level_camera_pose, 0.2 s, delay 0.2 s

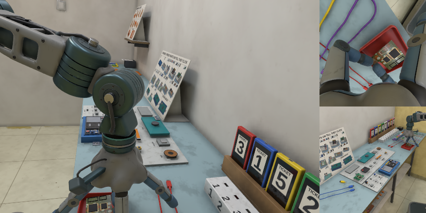R -47 361 361, 3 100 0, -28 0 96, 6, tips 0 -12 128, 121 0 141, 0 13 128, -119 0 143. Camera 389, 3 31 95, 99 -11 0
R488590340503600500472500596006t500500500i500500500m500500500r500500500

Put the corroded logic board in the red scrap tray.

R488591341503600500471501596004t500501499m500499499
